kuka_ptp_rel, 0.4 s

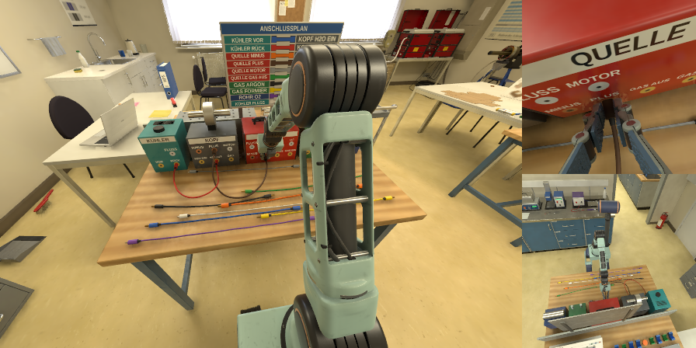R joints -1 27 -1 102 2 16 -2, 679 -3 59, 58 0 -82, 0 -100 0, 17. Torso joints 252. Base. Head -9 41. Camera 3 122 546, 74 -11 -66, -15 -99 0

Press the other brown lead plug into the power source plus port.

PTP_REL {A1 0.03, A2 0.23, A3 0.01, A4 -0.52, A5 0.00, A6 0.64, A7 -0.01}
GRIP(31.5)
